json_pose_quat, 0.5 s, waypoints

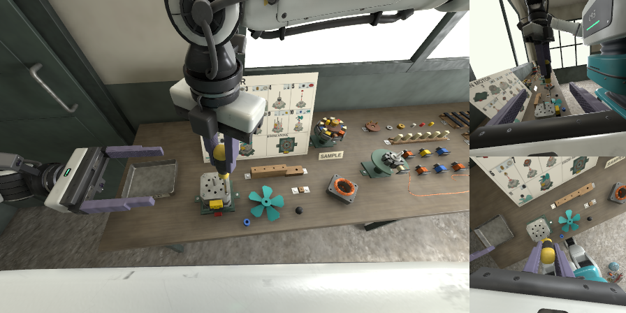R 344 20 1058, 0 0 -100, -50 -87 0, 28. L 330 174 1038, 8 -100 -5, -100 -8 0, 112. Base. Head -1 54. Camera 143 -1 1355, 59 -1 -81, -2 -100 0
{"right": {"position": [0.344, 0.020, 1.058], "rotation": [0.001, 0.966, -0.259, 0.001], "gripper": 0.028}, "left": {"position": [0.330, 0.174, 1.038], "rotation": [0.466, 0.533, -0.492, 0.507], "gripper": 0.112}, "base": [0.000, 0.000, 0.000], "head": [-0.017, 0.941]}

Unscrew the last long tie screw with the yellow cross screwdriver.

{"right": {"position": [0.343, 0.020, 1.058], "rotation": [-0.001, 0.657, -0.754, 0.001], "gripper": 0.000}, "left": {"rotation": [0.467, 0.532, -0.492, 0.507]}}
